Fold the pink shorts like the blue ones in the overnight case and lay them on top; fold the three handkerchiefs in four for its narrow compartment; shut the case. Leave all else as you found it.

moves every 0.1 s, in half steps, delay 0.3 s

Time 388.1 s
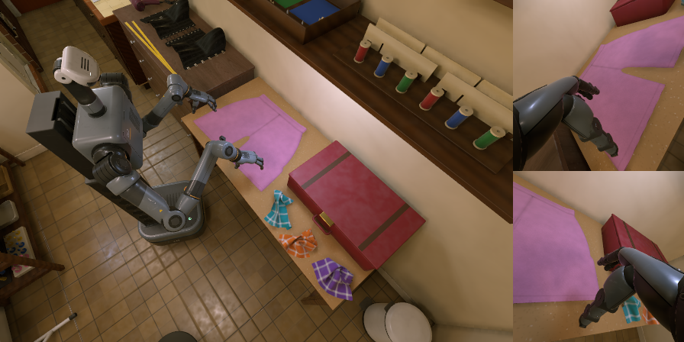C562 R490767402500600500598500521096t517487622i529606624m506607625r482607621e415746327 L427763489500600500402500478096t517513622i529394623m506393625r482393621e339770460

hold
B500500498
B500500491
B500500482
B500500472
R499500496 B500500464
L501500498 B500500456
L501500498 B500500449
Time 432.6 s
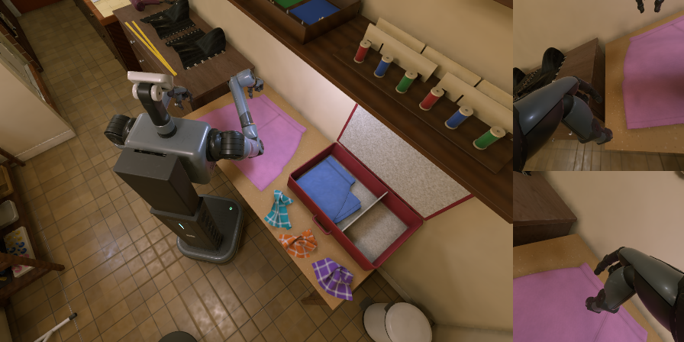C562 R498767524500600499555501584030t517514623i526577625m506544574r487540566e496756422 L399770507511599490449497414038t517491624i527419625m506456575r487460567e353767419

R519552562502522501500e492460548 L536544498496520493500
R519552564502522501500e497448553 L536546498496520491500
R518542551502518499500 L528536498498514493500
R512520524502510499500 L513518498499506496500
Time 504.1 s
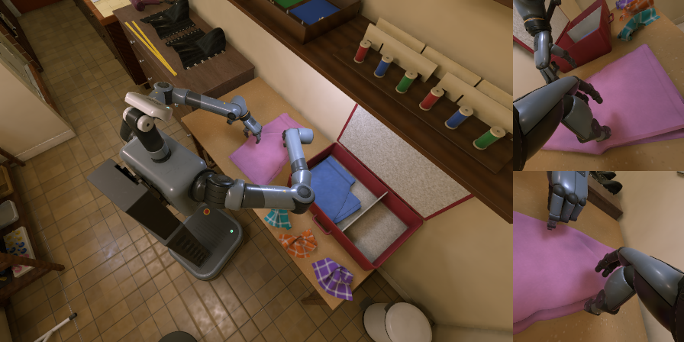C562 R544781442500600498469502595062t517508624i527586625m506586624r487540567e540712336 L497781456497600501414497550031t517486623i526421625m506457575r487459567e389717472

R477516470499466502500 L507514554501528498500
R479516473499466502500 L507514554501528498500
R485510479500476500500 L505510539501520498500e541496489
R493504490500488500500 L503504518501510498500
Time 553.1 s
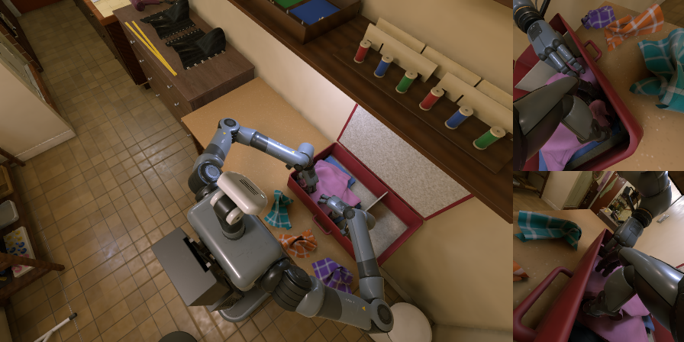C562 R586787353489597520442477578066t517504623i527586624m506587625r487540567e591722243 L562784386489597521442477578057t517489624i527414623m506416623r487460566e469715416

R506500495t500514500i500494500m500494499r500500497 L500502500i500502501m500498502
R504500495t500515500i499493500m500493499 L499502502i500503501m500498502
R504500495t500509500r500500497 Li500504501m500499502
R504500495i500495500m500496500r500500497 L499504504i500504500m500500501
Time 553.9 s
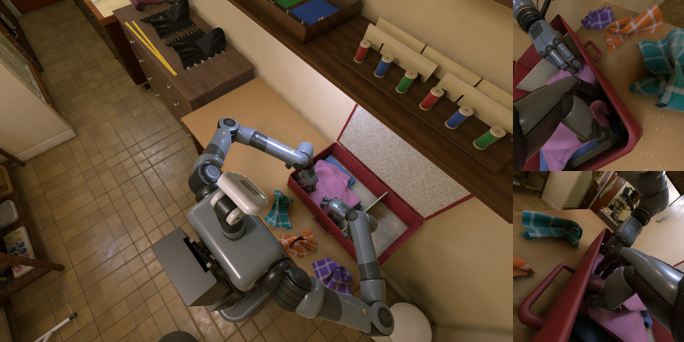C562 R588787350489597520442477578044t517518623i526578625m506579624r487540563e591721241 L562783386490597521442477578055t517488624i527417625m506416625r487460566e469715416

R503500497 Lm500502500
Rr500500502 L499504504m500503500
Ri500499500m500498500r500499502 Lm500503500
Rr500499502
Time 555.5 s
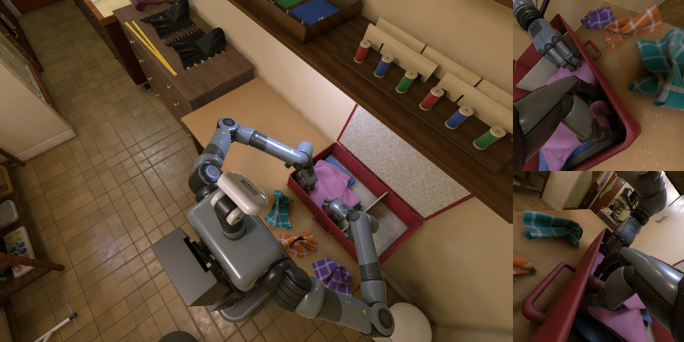C562 R589786349489597520442477578036t517519624i526572625m506572625r487541565e591721241 L561783387490597521442477578052t517488624i527419625m506420625r487460566e468715416

R504478499t500488500i501514500m500513500 L504478501
R502478501 L504480501
R502478501 L504478501
R502472499 L501472502
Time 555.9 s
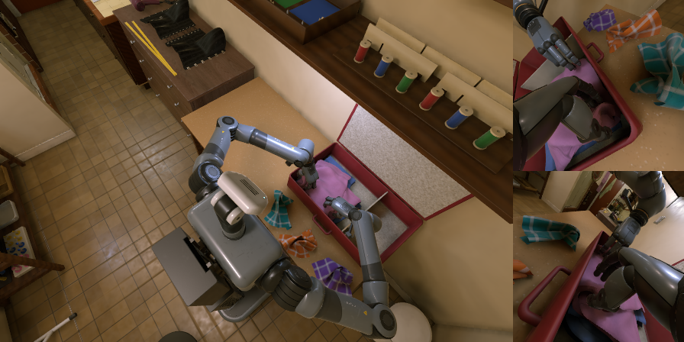C562 R590781349489597520442477578042t517518624i526576625m506576625r487541567e591719240 L562779388490597521442477578053t517488624i527419625m506419625r487460566e468713417

R503464497 L499466502
R501462496 L497462503
R501464496 L497462503
R501464496 L497464503
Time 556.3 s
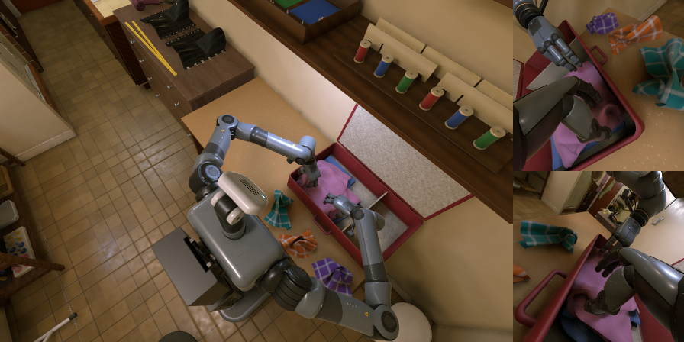C562 R590776349489597520442477578062t517508624i527586625m506586625r487541567e592716239 L562774388490597521442477578052t517488624i527419624m506419625r487460566e468711417

R501464496500502500500 L499464504500498500500
R502472492498514501500 L494472507498486499500
R500480487496526501500 L488482507497476497500
R496484484494532500500 L483484508497472495500
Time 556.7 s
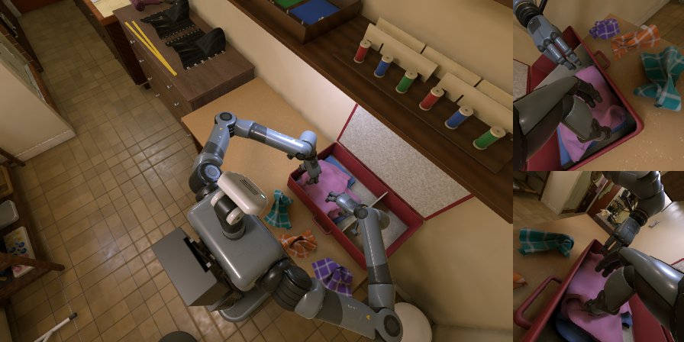C562 R591768349489597520442477578062t517507624i527586625m506586625r487541567e592713237 L562765389490597521442477578052t517488624i527419624m506419625r487460566e467708418

R496484486493534502500 L483484508497472495500
R498484487493534502500 L485486508497472495500
R500484485496532501500e491460474 L486486511497472495500e466484503
R500484485496532501500 L486486511497470495500
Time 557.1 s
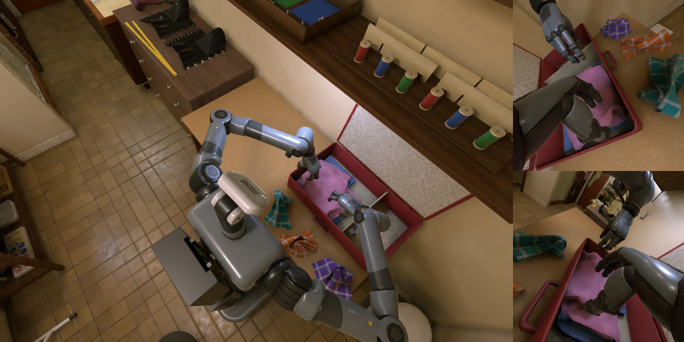C562 R591763346492598519456480587062t517507624i527586625m506586625r487541567e591707232 L560760390489598518430480569052t517488624i527419624m506419625r487460566e462705419

R498484485494532500500 L485486508497470495500
R498484487494532500500 L483486508497472495500
R498484487495534503500 L483486508499472496500
R498484487495534503500 L485486508499472498500
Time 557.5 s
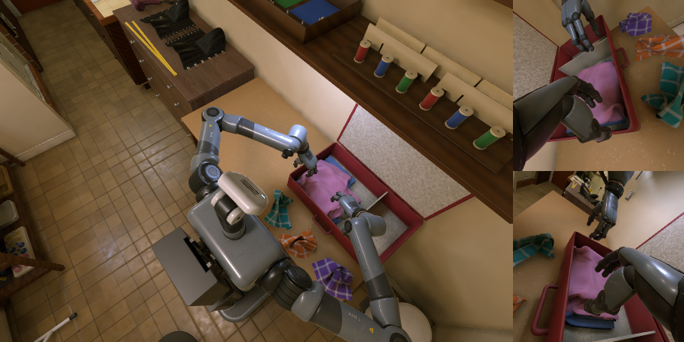C562 R591759343495599516480483596062t517507624i527586625m506586625r487541567e589699226 L556757392490599513416484552052t517488624i527419624m506419625r487460566e454702420

R500484487496534501500 L485486508497472495500
R500484487496534501500 L485486510497472495500
R500482487494532500500 L485486508497472495500
R500484487493530502500 L486486506497474495500
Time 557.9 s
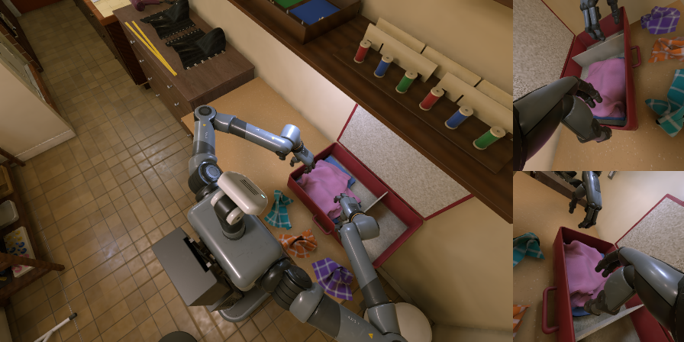C562 R590755340498599512505488599062t517507624i527586625m506586625r487541567e586695222 L553754394491599509406488533052t517488624i527419624m506419625r487460566e447700419

R496486493496526501500e497542497 L488488507497476497500e487494496
R492488498496520499500e491624504 L490490507499478498500e482488497
R500490494496520501500e472688519 L490492505499482498500
R508490488496522501500e453696540 L490492505499484498500
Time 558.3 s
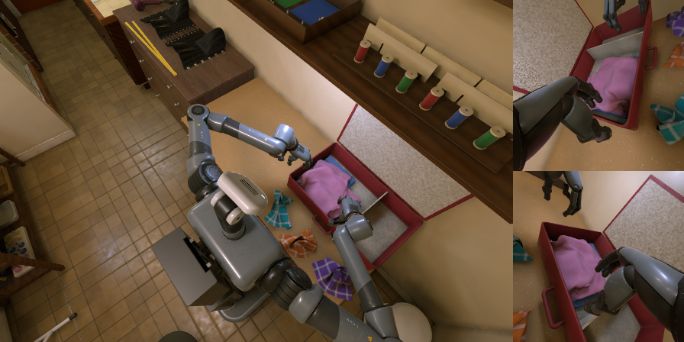C562 R591752337500600508529492595062t517507624i527586625m506586625r487541567e585694220 L550751396494600505401493512052t517488624i527419624m506419625r487460566e440698418

R506490485496522501500e438676563 L490490505499484498500
R502488486494526500500e428660589 L488490507499480498500
R498486487494530500500e433624601 L485488508499474496500
R497486489492530500500e453576588 L485486510497472495500
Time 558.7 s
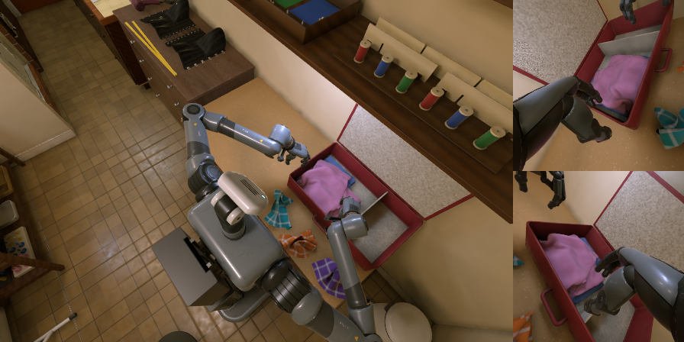C562 R590749336500600506544494590062t517507624i527586625m506586625r487541567e579728224 L547749397495600503400495497052t517488624i527419624m506419625r487460566e436696417

R497486489491530502500e478540569 L485486508497474495500
R498490491496520501500e493516540 L493492504499482498500
R499496498 L498498499
R499498502498500499500
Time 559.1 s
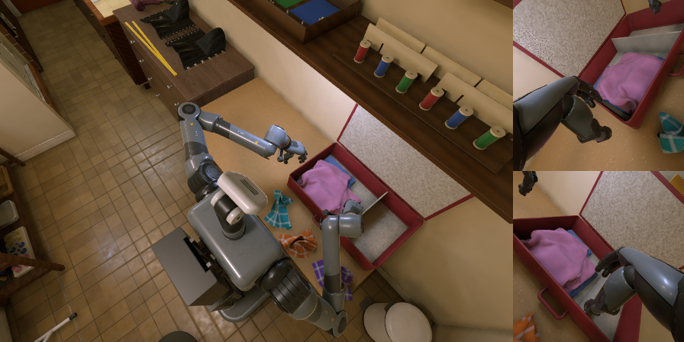C562 R591746332500600503563498578062t517507624i527586625m506586625r487541567e565754242 L544746399498600500402499479052t517488624i527419624m506419625r487460566e432693416

R499500502
hold
hold
hold
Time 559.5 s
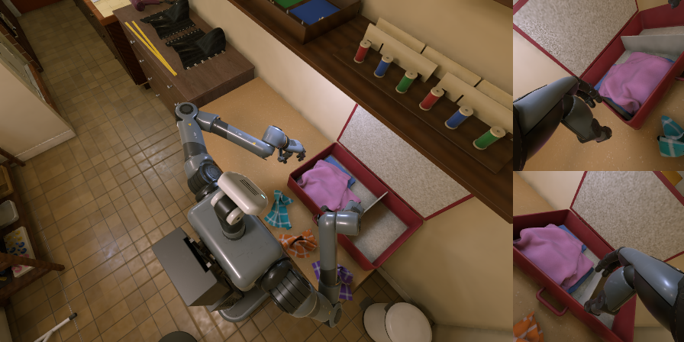C562 R590745331500600501570500572062t517507624i527586625m506586625r487541567e564757247 L543745399500600500404500471052t517488624i527419624m506419625r487460566e431693415

hold
L499500502
hold
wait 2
Lt503498500i500497500
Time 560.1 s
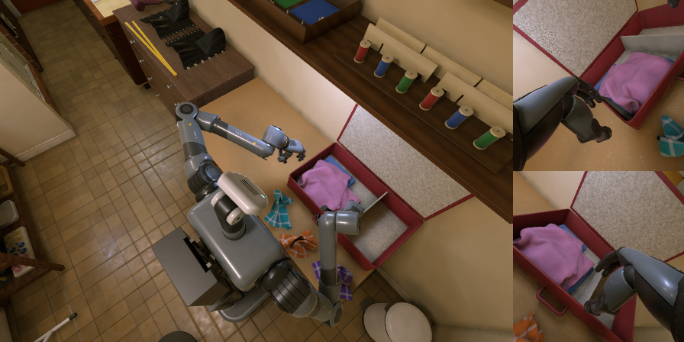C562 R590745331500600500569500572062t517507624i527586625m506586625r487541567e564757247 L543745399500600500404500472052t517488624i527419624m506419625r487460566e431693415

Lt527484499i501487500m500490501r500500505
Lt549462488i504459489m500468500r500494529
Lt550442471i505452481m500447490r497456552
Lt522432457i505459477m500444478r492405530
Lt493444462i502481486m500462478r491404497
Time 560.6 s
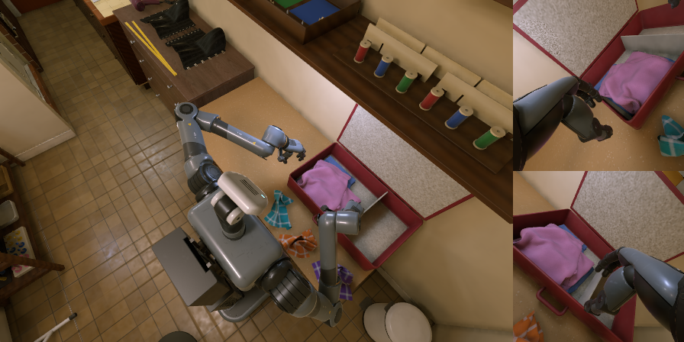C562 R590745331500600500569500572062t517507624i527586625m506586625r487541567e564756247 L543745399500600500404500472052t525484624i527415625m506417625r487460568e431692415

Lt483468478i501491492
Lt490490494i500497497m500500499r499488491
Lt495503504i498517514m500521515r501506506
Lt494518511i495550527m500564519r504544520
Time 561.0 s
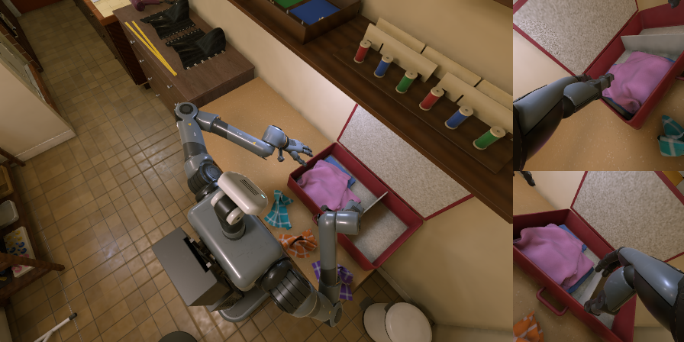C562 R590745331500600500569500572062t517507624i527586625m506586625r487541567e564756247 L543745399500600500404500472036t573411582i533363603m506353608r480375613e431692415

Lt485531512i492579523m500594488r508585501
Lt474542505i493569509m500579456r507586464
Lt471539497i496542498m500539454r504552449
Lt478526496i499515497
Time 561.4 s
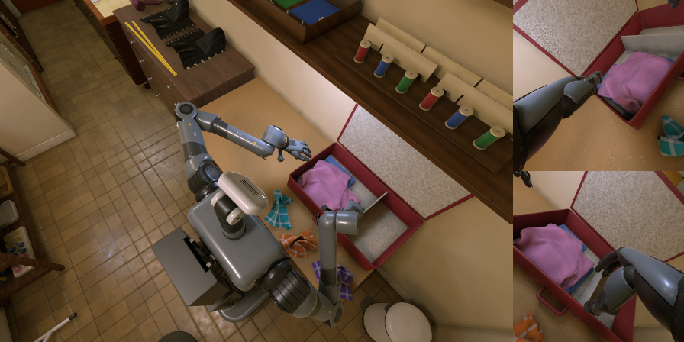C562 R590745331500600500569500572062t517507624i527586625m506586625r487541567e564757247 L543745399500600500404500472010t559405581i531380616m506377621r480374612e431692415

Lt488512494m500502493
Lt491504496i500497501r500500496
L512508501504500499500t492504496i500496501
L539524509513498498500i501493503
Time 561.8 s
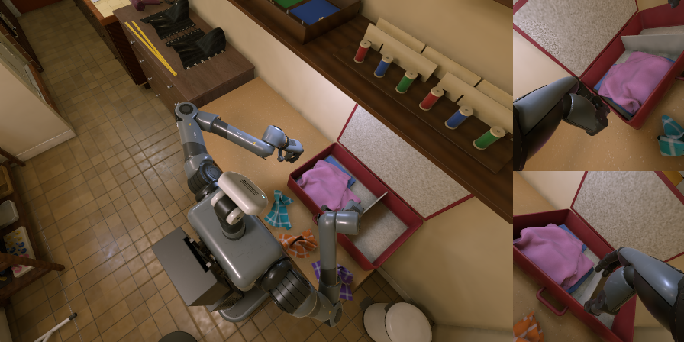C562 R590745331500600500569500572062t517507624i527586625m506586625r487541567e564757247 L543745399500600500404500472000t535450587i523455623m506456577r487460571e431692415

L560536517520496497500t492503495i500494502r500500499
L569542520521496498500t492504496
L570542518524496497500t492504495i501491504
L566540517524496495500t493504496i501489505
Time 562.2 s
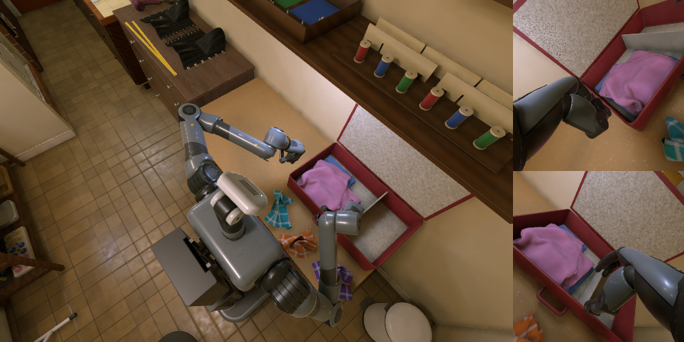C562 R590745331500600500569500572062t517507624i527586625m506586625r487541567e564757247 L547747401501600504404502471000t535453586i523463619m506457575r487460567e435697417

L565538519524496495500t493504495
L567540520524496495500t494502497i501493503e567540490
L567542520523496494500t498501497e566532488
L567542520523496494500t498500498i500499501
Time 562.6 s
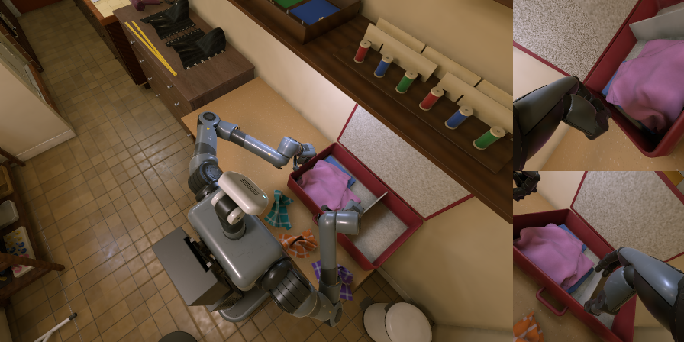C562 R590745331500600500569500572062t517507624i527586625m506586625r487541567e564756247 L562756406502598520406508468000t533456585i523460621m506457575r487460567e450710418

L567540520522496496500t497499499i500501500
L567538520524496497500i500499500
L554530516520498495500t498499499
L525516507
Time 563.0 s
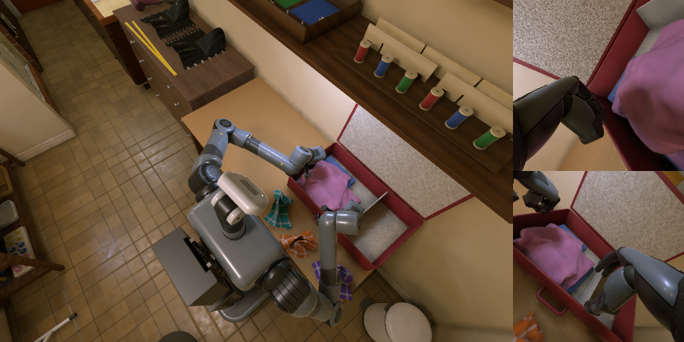C562 R590745331500600500569500572062t517507624i527586625m506586625r487541567e564757247 L577765410504593536407517467000t527458581i523453624m506457575r487460567e465718416

L505504504503500497500
Lt499499500i500501500
hold
hold
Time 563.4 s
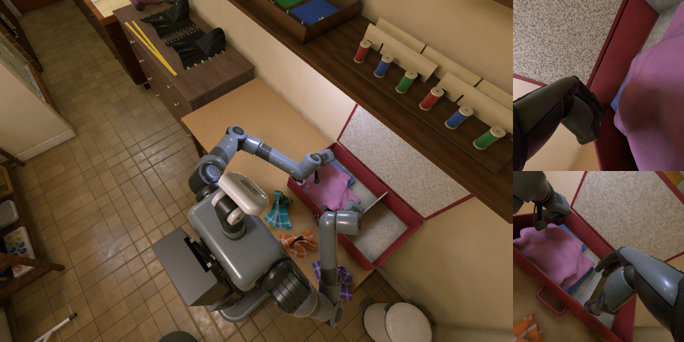C562 R591745331500600500569500572062t517507624i527586625m506586625r487541567e564757247 L588771414504588548408522467000t524457581i524452624m506457575r487460567e476723411

L501506502i500501500
L498508506
L498508508
L498508508
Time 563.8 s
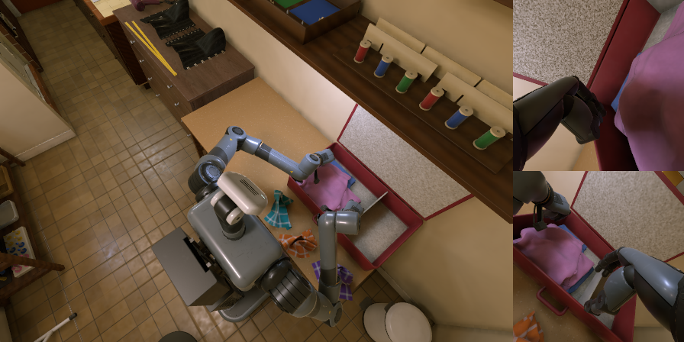C562 R590745331500600500569500572062t517507624i527586625m506586625r487541567e564757247 L588771414505587548409523467000t523456581i523453624m506457575r487460567e476724411

L498510508
L498510506
L498510506
L498508508
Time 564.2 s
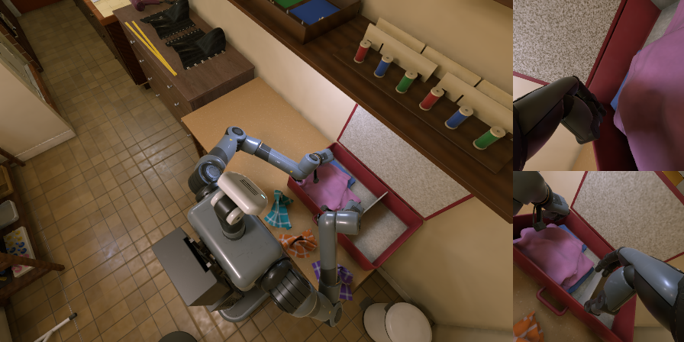C562 R590745331500600500569500572062t517507624i527586625m506586625r487541567e564757247 L588773416505587548409523467000t523456581i524452624m506457575r487460567e475724411

L498508508
L498508506
L498508506e499496502
L498508506
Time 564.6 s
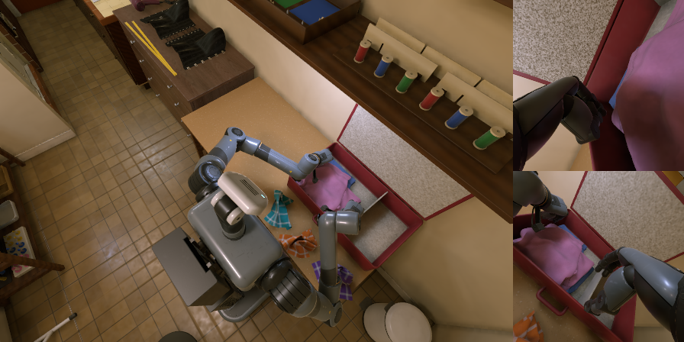C562 R590745331500600500569500572062t517507624i527586625m506586625r487541567e564757247 L587775417505588548408523467000t523456581i524452624m506457575r487460567e475725411

L498508506
L499510504
L499510502
L500510500
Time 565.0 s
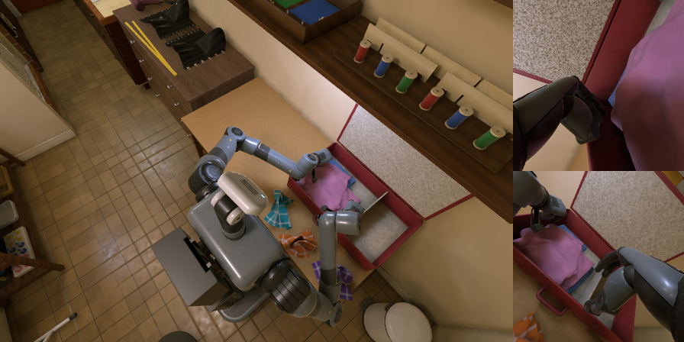C562 R590745331500600500569500572062t517507624i527586625m506586625r487541567e564757247 L587777419505587548408523467000t523456581i524452624m506457575r487460567e474725411

L501512498
L501512498
L498510499
L498510499
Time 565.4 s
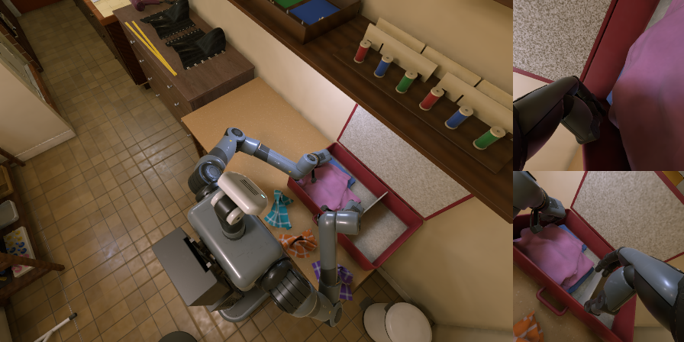C562 R590745331500600500569500572062t517507624i527586625m506586625r487541567e564757247 L587779419505587548409523467000t523456581i524452624m506457575r487460567e474726411

L500500500r500500501
hold
hold
hold
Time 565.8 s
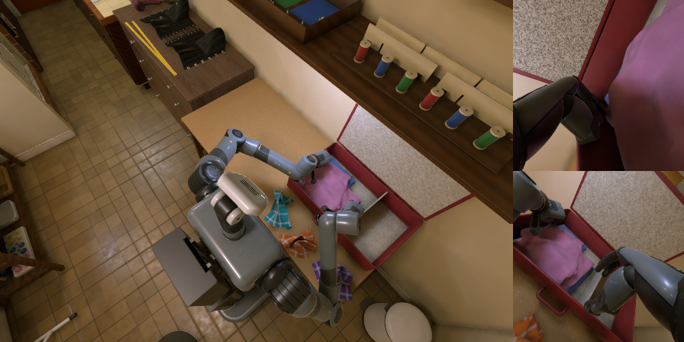C562 R590745331500600500569500572062t517507624i527586625m506586625r487541567e564757247 L587781419505587548409524467000t523456581i524452624m506457575r487460566e475727410

hold
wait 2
L502500499501498502500
L507498498505496506500
L512498495507494506500
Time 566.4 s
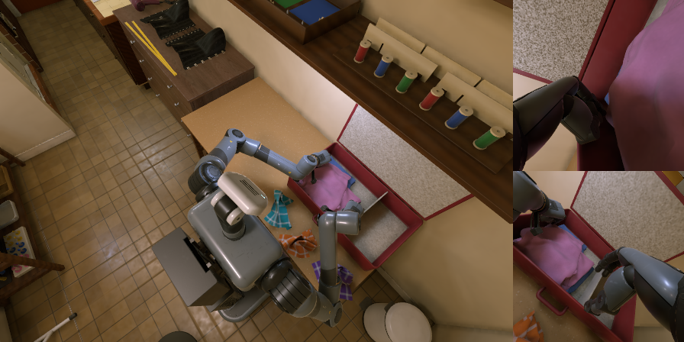C562 R590745331500600500569500572062t517507624i527586625m506586625r487541567e564757247 L587780419505587548408523467000t523456581i524452624m506457575r487460567e475727410

L512496493508494509500
L512496493508494509500
L510498495505496506500
L505502497503498503500
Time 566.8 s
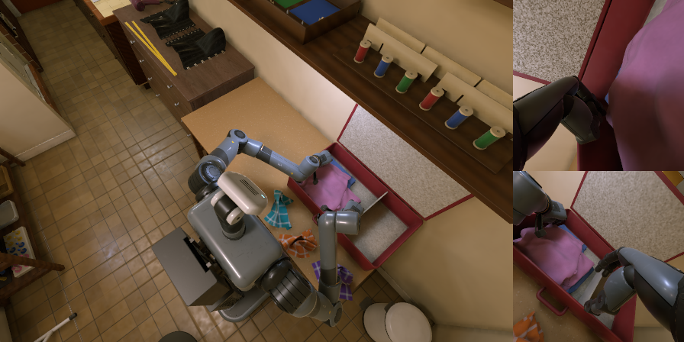C562 R590745331500600500569500572062t517507624i527586625m506586625r487541567e564757247 L588780418501586551409521465000t523456581i524452624m506457575r487460567e478727409

L501506498
L499508502
L500508500
L501508498
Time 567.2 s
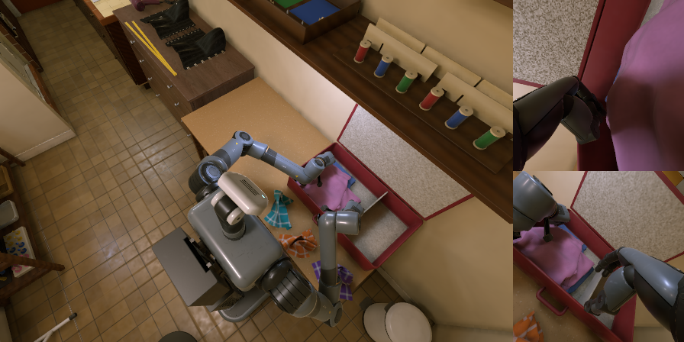C562 R590745331500600500569500572062t517507624i527586625m506586625r487541567e564757247 L590780417495584554409518463000t523456581i524452624m506457575r487460567e483727407

L501508498
L500508500
L500510500
L500510500
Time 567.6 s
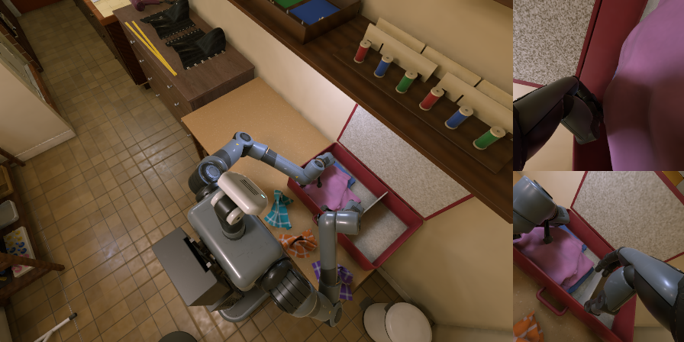C562 R590745331500600500569500572062t517507624i527586625m506586625r487541567e564757247 L590782417495584554409518463000t523456581i524452624m506457575r487460567e483728406

L500508500
L500508500
L500508500
L500508500
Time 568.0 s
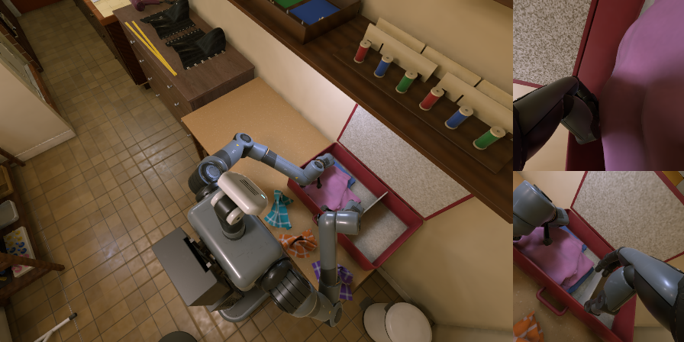C562 R590745331500600500569500572062t517507624i527586625m506586625r487541567e564757247 L590784417495584554409518463000t523456581i524452624m506457575r487460567e483729406

L500510500
L500512500
L500500500
hold
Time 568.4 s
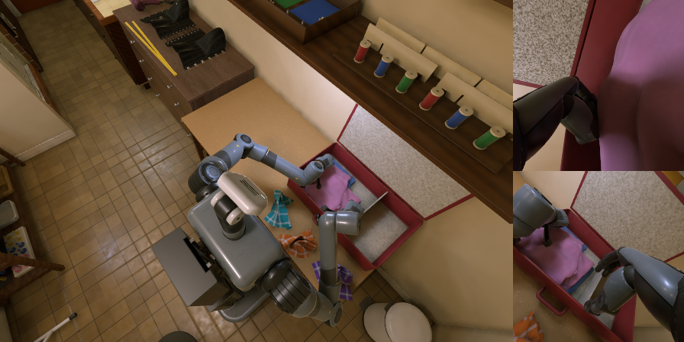C562 R590745331500600500569500572062t517507624i527586625m506586625r487541567e564757247 L590785417495584554409519463000t523456581i523453624m506457575r487460567e484729405

hold
hold
hold
hold
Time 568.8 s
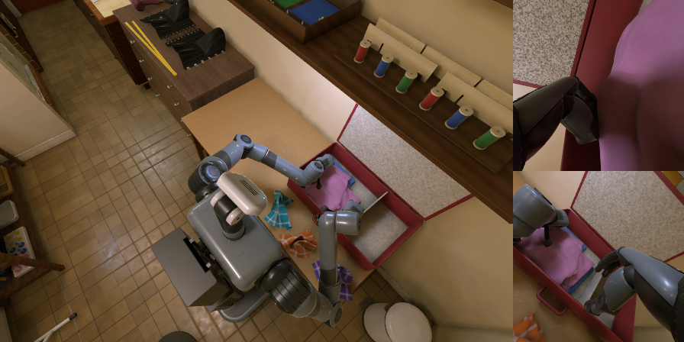C562 R590745331500600500569500572062t517507624i527586625m506586625r487541567e564757247 L590785417495584554409519463000t523456581i523453624m506457575r487460567e484729405

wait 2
L499502502
L503504503i500499500
L508504507
L512502510
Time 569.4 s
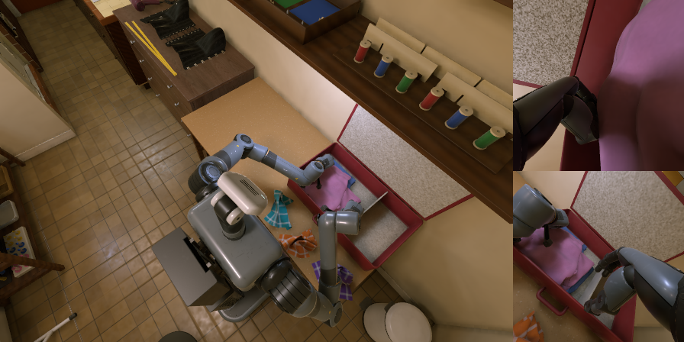C562 R590745331500600500569500572062t517507624i527586625m506586625r487541567e564757247 L590785417495584554409519463000t523456581i523453624m506457575r487460567e484729405

L512502508i500498501
L512502508
L512502508
L512502510
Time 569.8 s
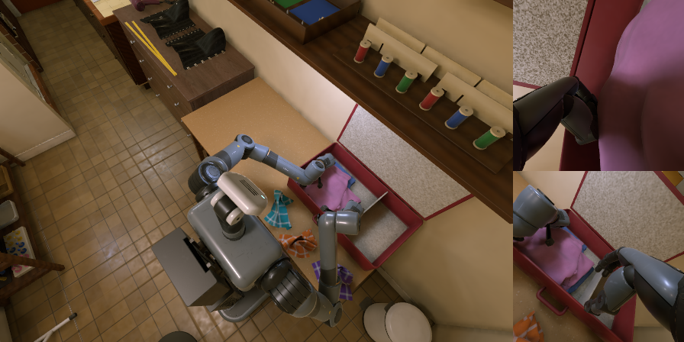C562 R590745331500600500569500572062t517507624i527586625m506586625r487541567e564757247 L592785419495584554409518463000t523457581i523454623m506457575r487460567e485729405

L512500508
L512502508
L512502508
L512502508
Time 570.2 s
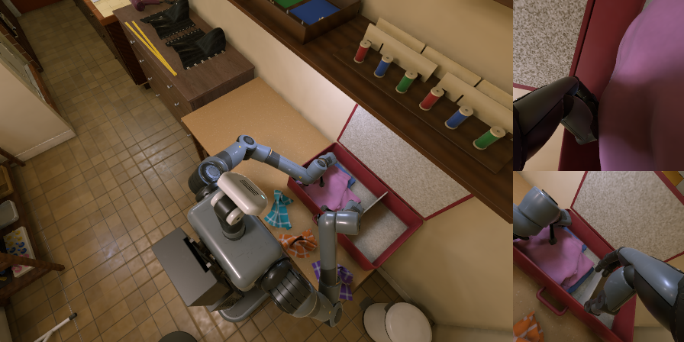C562 R590745331500600500569500572062t517507624i527586625m506586625r487541567e564757247 L595786420495584554409518463000t523456581i523453624m506457575r487460567e487729403

L512502508
L510502507
L510502507
L512502508
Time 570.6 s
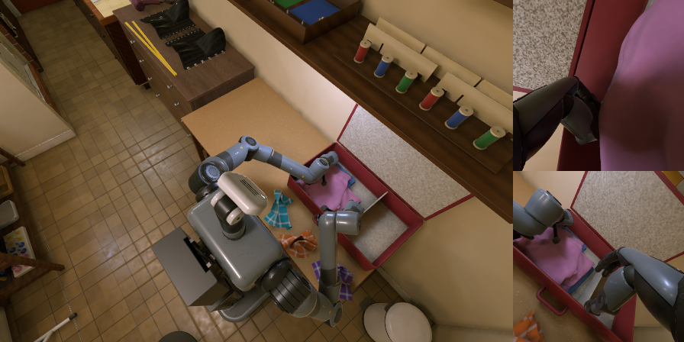C562 R590745331500600500569500572062t517507624i527586625m506586625r487541567e564757247 L597786422495584554409518463000t523456581i524452624m506457575r487460567e489729402

L512502508i500500499
L512502508
L512502508
L510502507i500498501
